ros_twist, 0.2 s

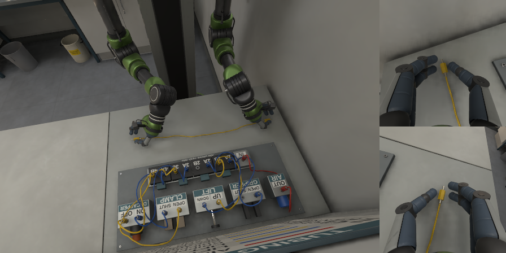R 447 -223 41, -7 -74 -67, -93 -19 30, 22, tips 0 -20 146, 12 19 147, -12 19 146. L 466 345 42, -2 74 -67, 92 -25 -30, 21, tips 0 20 146, 12 -18 147, -12 -19 147. Base. Camera 813 -20 707, -48 4 -87, 17 98 -5

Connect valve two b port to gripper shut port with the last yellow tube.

right_twist: {linear: {x: -0.006, y: 0.003, z: -0.060}, angular: {x: 0.00, y: 0.01, z: 0.03}}
right_gripper: {position: 0.021}
right_thumb: {thumb_x: 0.000, thumb_y: 0.000, thumb_z: 0.000}
right_index: {index_x: 0.000, index_y: 0.000, index_z: 0.000}
right_middle: {middle_x: 0.000, middle_y: 0.000, middle_z: 0.000}
left_twist: {linear: {x: -0.008, y: -0.001, z: -0.066}, angular: {x: 0.00, y: 0.00, z: 0.00}}
left_gripper: {position: 0.021}
left_thumb: {thumb_x: 0.000, thumb_y: 0.000, thumb_z: 0.000}
left_index: {index_x: 0.000, index_y: 0.000, index_z: 0.000}
left_middle: {middle_x: 0.000, middle_y: 0.000, middle_z: 0.000}
cmd_vel: {linear: {x: 0.000, y: 0.000}, angular: {z: 0.00}}
